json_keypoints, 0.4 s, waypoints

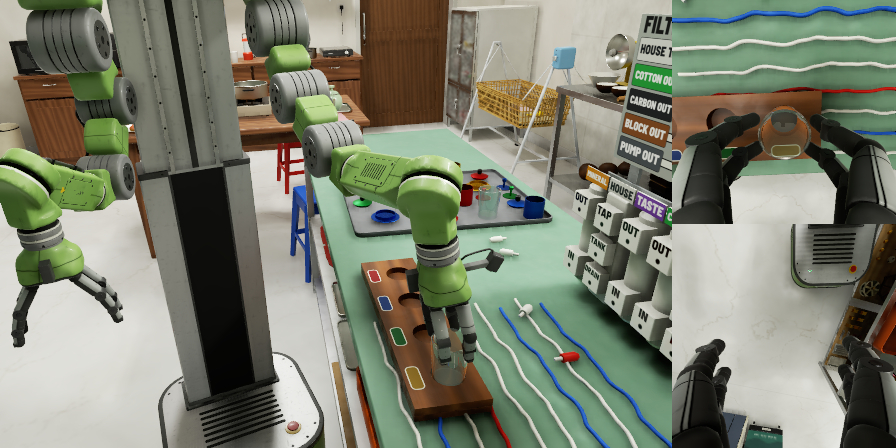R 358 -287 101, 0 0 -100, 0 100 0, 126, tips 18 -74 147, 18 74 147, -18 74 147, -18 -74 147. L 668 256 93, 5 15 -99, 94 -33 0, 55, tips 19 36 146, 18 -35 146, -18 -32 146, -18 32 146. Base. Camera 1165 -122 579, -84 34 -42, 39 92 -4
{"right": {"points": [358.3, -287.1, 221.2, 358.2, -360.2, 101.3, 358.1, -214.1, 101.2], "thumb": [18.4, -73.8, 146.7], "index": [18.4, 73.6, 146.7], "middle": [-18.4, 73.6, 146.7], "ring": [-18.4, -73.6, 146.7]}, "left": {"points": [661.2, 238.4, 211.7, 702.9, 243.7, 93.2, 632.3, 268.6, 93.1], "thumb": [18.7, 35.9, 146.4], "index": [18.4, -34.9, 146.4], "middle": [-18.4, -31.9, 146.0], "ring": [-18.4, 32.3, 146.2]}, "base": [0.0, 0.0, 0.000]}

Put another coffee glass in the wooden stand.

{"right": {"points": [357.8, -286.8, 221.9, 357.8, -359.8, 101.9, 357.8, -213.7, 101.9]}, "left": {"points": [634.5, 265.1, 257.9, 685.4, 267.0, 139.2, 594.6, 297.6, 139.4], "thumb": [18.7, 46.6, 146.4], "index": [18.4, -45.9, 146.4], "middle": [-18.4, -46.6, 146.2], "ring": [-18.4, 46.8, 146.1]}, "base": [-0.3, 0.3, -0.001]}
